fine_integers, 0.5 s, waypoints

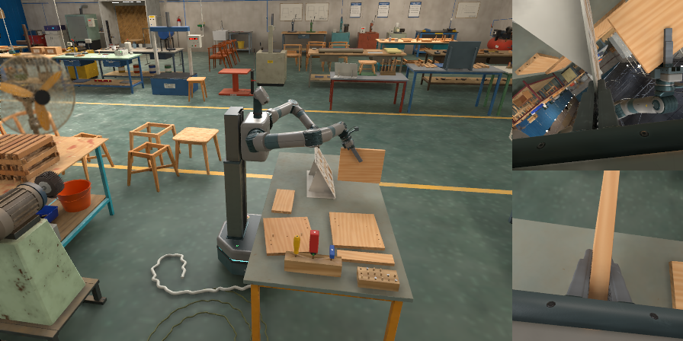R 761 -136 254, 57 -1 -82, -2 -100 0, 18. L 483 134 221, 12 -98 -16, 86 3 50, 3. Base. Camera 434 -2355 1220, -15 89 -44, 99 16 -1
76098,-13571,25429,29889,-303,9423,1786,48267,13435,22053,14851,9703,-6688,292,0,0,0

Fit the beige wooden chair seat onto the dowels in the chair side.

76035,-13568,25677,29867,-301,9514,15,47759,6592,22056,15142,9247,-6962,537,13,8,3
